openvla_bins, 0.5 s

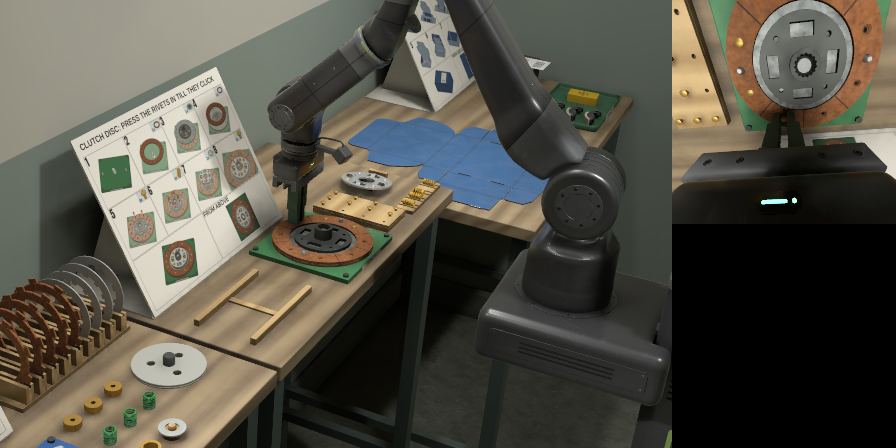R -72 -16 2028, -7 89 45, -43 38 -82, 8. Base. Camera 939, 7 -89 -45

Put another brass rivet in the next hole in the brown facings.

128 127 128 128 128 128 54 128 128 128
